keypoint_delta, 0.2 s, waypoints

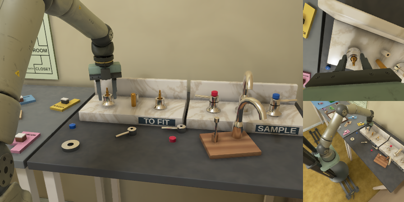R -172 387 969, 0 100 0, 98 0 21, 42. Base. Camera 460, -1 39 92, 100 3 0

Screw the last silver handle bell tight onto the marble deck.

R501500499511500474487500526 B500500500
